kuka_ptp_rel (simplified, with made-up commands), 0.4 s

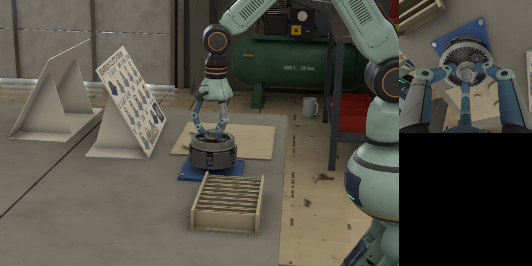R joints 1 18 109 0 44 62, 447 -11 118, 1 -1 -100, 46 -89 1, 39, tips 0 -28 147, 25 14 147, -23 14 146. Torso joints 271. Base. Camera 548 1740 644, -3 -96 -29, -100 3 1

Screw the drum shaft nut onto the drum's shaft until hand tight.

PTP_REL {A1 0.10, A2 0.18, A3 -0.31, A4 0.12, A5 0.47, A6 -47.69}
GRIP(39.2)
SET_middle({middle_x -0.9, middle_y 0.2, middle_z -0.2})
